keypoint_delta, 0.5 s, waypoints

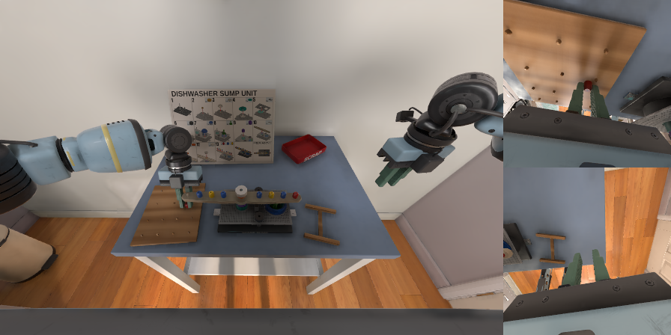R 342 329 271, 0 100 0, 99 0 11, 21. L -208 464 289, 0 91 -40, 100 0 1, 14. Base. Head 0 46. Camera 490, 0 72 69, 100 0 0

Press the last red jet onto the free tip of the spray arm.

R500500500 L500471510493499500506499500 B500500500 E500500
